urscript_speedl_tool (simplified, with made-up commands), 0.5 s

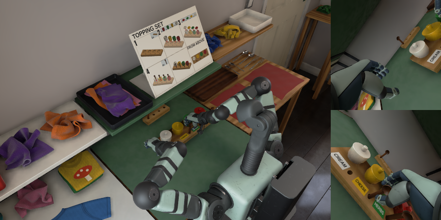R 122 1080 1016, -12 98 16, -72 -19 67, 28, tips 12 19 104, 18 59 105, 3 60 106, -11 61 102. L -62 1031 819, -15 97 21, 59 26 -77, 45, tips 13 -11 105, 18 -68 105, 3 -68 105, -10 -69 102. Base. Camera 1165, -1 69 73, 100 1 0

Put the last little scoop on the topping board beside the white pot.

right: speedl(in_tool([-0.002, 0.048, -0.084, -0.04, 0.08, -0.03]), a=5)
right: rq_move(123)
right: set_thumb([0.000, -0.014, 0.000])
right: set_index([0.000, 0.013, 0.000])
right: set_middle([0.000, 0.013, 0.000])
right: set_ring([0.000, 0.012, 0.000])
left: speedl(in_tool([0.000, 0.000, 0.000, 0.00, 0.00, 0.00]), a=5)
left: rq_move(115)
left: set_thumb([0.000, 0.000, 0.000])
left: set_index([0.000, 0.000, 0.000])
left: set_middle([0.000, 0.000, 0.000])
left: set_ring([0.000, 0.000, 0.000])
set_base([0.000, 0.000, 0.000])
